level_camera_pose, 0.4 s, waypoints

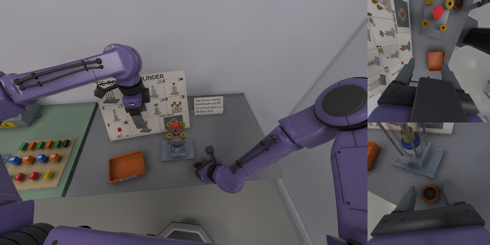R 64 646 279, -40 73 56, 81 0 58, 65. L -151 415 358, 0 100 0, 9 0 -100, 70. Base. Head 6 51. Camera 684, 0 78 62, 100 0 0
R516662320460573556581500558065 L462604339500600500509500400070 B500500500 E500500

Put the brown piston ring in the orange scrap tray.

R516666320460573555581500558065
